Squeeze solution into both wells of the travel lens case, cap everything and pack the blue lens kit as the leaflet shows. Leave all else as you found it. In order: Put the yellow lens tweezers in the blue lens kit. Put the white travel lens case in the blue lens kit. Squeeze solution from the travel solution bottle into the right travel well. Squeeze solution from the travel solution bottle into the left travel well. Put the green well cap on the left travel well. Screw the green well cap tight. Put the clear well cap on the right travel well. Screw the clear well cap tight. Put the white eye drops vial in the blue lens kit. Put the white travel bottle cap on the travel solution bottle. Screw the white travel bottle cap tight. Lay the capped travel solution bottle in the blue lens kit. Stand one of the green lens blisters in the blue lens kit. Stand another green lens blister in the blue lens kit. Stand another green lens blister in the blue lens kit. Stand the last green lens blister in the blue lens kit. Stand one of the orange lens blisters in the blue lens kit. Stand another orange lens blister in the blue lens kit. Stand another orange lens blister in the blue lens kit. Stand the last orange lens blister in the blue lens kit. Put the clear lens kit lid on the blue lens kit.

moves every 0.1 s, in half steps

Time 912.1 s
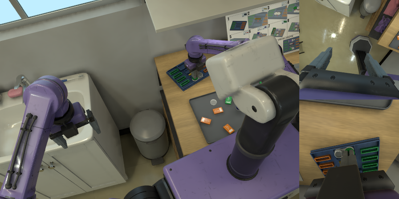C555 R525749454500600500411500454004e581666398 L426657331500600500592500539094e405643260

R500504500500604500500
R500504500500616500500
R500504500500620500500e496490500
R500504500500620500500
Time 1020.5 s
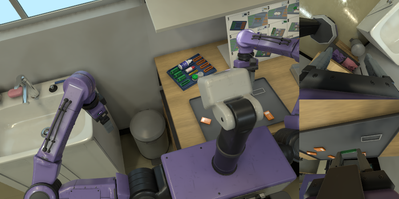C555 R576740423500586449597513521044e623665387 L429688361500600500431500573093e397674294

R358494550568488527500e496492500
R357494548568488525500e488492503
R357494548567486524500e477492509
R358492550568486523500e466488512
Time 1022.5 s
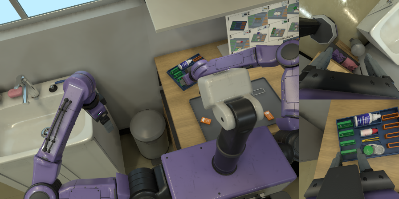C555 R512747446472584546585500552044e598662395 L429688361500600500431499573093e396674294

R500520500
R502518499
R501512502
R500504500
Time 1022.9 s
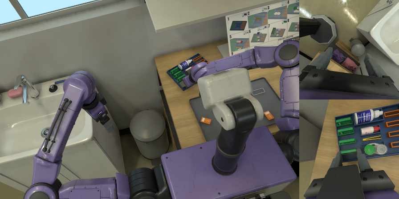C555 R512750446472584546585500552044e597663395 L429688361500600500431500573093e396674294

hold
hold
hold
R500500500500500500514
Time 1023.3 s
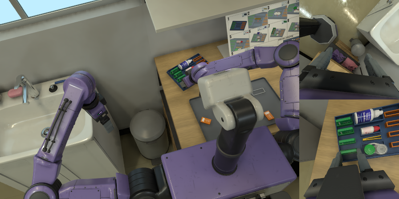C555 R512750446472584546585500552044e597663395 L429688361500600500431499573093e396674294

R500500500500500500505
hold
hold
hold
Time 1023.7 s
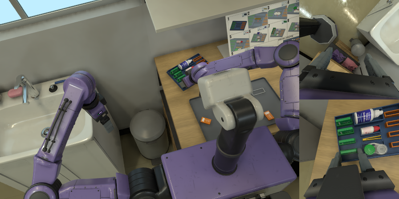C555 R512750446472584546585500552049e597663395 L429688361500600500431500573093e396674294

hold
hold
hold
hold
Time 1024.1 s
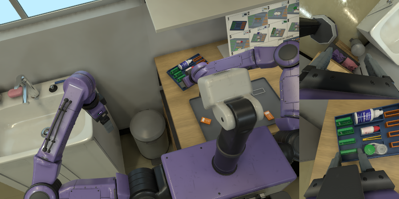C555 R512750446472584546585500552049e597663395 L429688361500600500431499573093e396674294

hold
hold
R500480500
R505460497498502501500
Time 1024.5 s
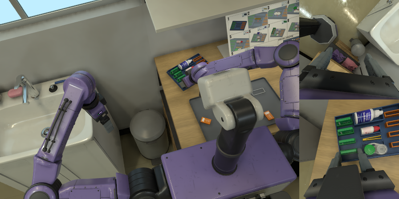C555 R512749446472584546585500552049e597663395 L429688361500600500431500573093e396674294

R527438483488510512500e554478479
R556432464476522525504e595484468
R587444450462534536500e631500455
R608466438451542541500e650522442
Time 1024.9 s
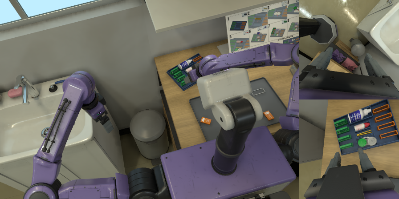C555 R518739442467585542589512544053e612660390 L428688361500600500431500573093e396674294

R618486431446546544500e654544428
R618496428440548542500e650562415
R619500425437548539500e638578403
R619502423435548536500e624592392
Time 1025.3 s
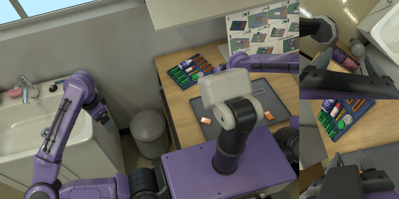C555 R542736428452585522587548503053e639669375 L429688361500600500431500573093e396674294

R619502423432546535500
R617502424431546531500
R617500424427544528500
R617498424427542524504
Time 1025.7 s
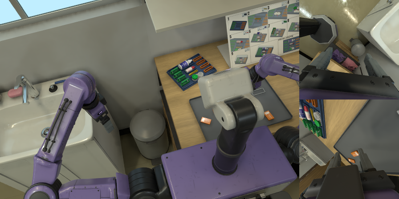C555 R563736415439579504570557457053e655690353 L429688361500600500431500573093e396674294

R618500426424540521500
R619500425423538519500
R620504427421536516500
R618508428422532513500
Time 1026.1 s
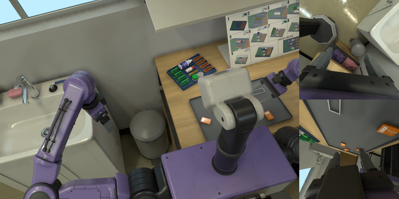C555 R584735402427567486548535420057e657708332 L429688361500600500431500573093e396674294

R609518435426526509500
R591526445438520505500
R561532464459514502503
R531532481478506500500
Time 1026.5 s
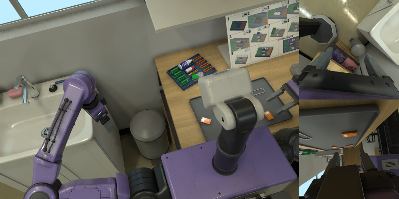C555 R601739392421556474534504406060e657707323 L429688361500600500431500573093e396673294

R512524492491502500496
hold
hold
hold
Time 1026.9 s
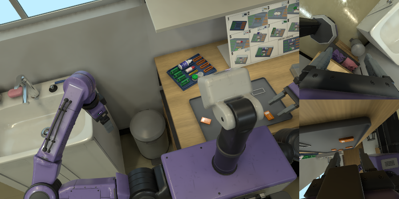C555 R602742391421554473533500405056e657707323 L429688361500600500431500573093e396673294

hold
hold
R497512504499498498500
R495524503
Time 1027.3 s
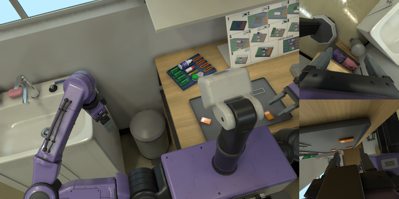C555 R602743391421555473533500406056e657707323 L429688361500600501431499573093e396673294

R492538502e499508512
R491542500498498501500e499510507
R493538499
R497528499500500500500
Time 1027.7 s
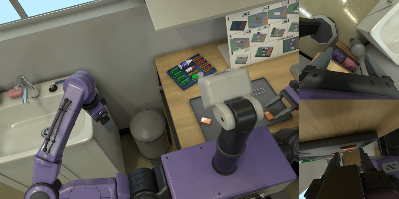C555 R601749391421554471535499406056e657708325 L429688361500600501431499573093e397674294

R499518498
hold
hold
hold
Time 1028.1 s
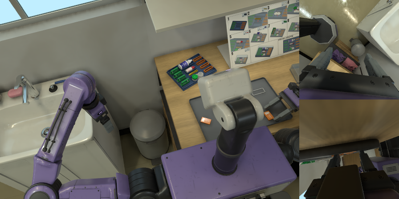C555 R601752391421555471534500406056e657708325 L429688361500600501431499573093e396674294

R500500500500500500496
hold
R500500500500500500496
hold
